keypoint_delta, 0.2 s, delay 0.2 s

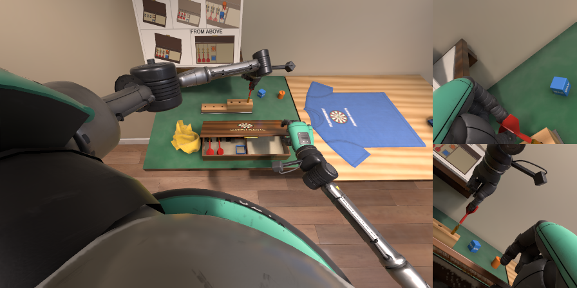R 248 482 336, -2 78 62, -1 -62 78, 16, tips 15 25 124, 15 68 125, 6 43 74, -10 40 66, -21 39 60. L 159 479 586, 0 99 10, 0 10 -99, 0, tips 15 -40 123, 18 -54 125, 7 -45 63, -10 -42 56, -22 -42 51. Base. Head 24 59. Camera 637, 0 86 50, 100 0 0

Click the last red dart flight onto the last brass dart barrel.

R500500500500497504500502497t500503500i500500500m500500500r500500500l501500500 L498502502502501498502501498t504476490i503523489m500500500r500500500l501500500 B500500500 E500500
